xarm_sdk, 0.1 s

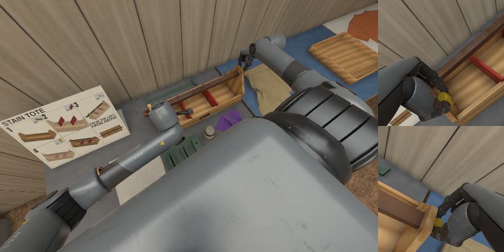R 461 -663 195, -5 1 -100, 96 -26 -5, 5, tips 17 31 124, 25 60 125, 6 45 63, -14 42 57. L 431 -151 214, -1 -1 -100, -98 22 0, 5, tips 16 -31 124, 25 -60 125, 6 -45 64, -14 -43 57. Base. Head -36 64. Camera 100 -36 813, 35 -26 -90, -58 -81 0
right.set_servo_cartesian([460.7, -662.8, 194.7, -177.2, 0.2, 74.8])
right.set_gripper_position(48)
right.move_thumb(16.7, 30.8, 124.1)
right.move_index(24.7, 60.4, 124.9)
right.move_middle(5.6, 45.0, 63.2)
right.move_ring(-13.5, 42.4, 56.9)
left.set_servo_cartesian([430.7, -150.5, 214.2, 179.8, -0.9, -102.4])
left.set_gripper_position(45)
left.move_thumb(16.3, -31.2, 123.5)
left.move_index(24.7, -60.4, 125.5)
left.move_middle(5.6, -45.1, 63.6)
left.move_ring(-13.6, -43.2, 56.7)
base.move(0.0, 0.0, 0.0)
head.move(-35.8, 64.1)

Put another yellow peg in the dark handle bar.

right.set_servo_cartesian([460.7, -662.9, 193.0, -177.0, 0.2, 74.7])
right.set_gripper_position(0)
right.move_thumb(19.6, 42.4, 121.0)
right.move_index(23.7, 48.9, 121.2)
right.move_middle(5.6, 45.0, 63.1)
right.move_ring(-13.4, 42.4, 56.8)
left.set_servo_cartesian([469.7, -127.6, 241.8, 180.1, -0.3, -97.0])
left.set_gripper_position(0)
left.move_thumb(18.2, -38.2, 122.0)
left.move_index(23.7, -52.8, 123.0)
left.move_middle(5.6, -45.1, 63.5)
left.move_ring(-13.4, -42.4, 57.3)
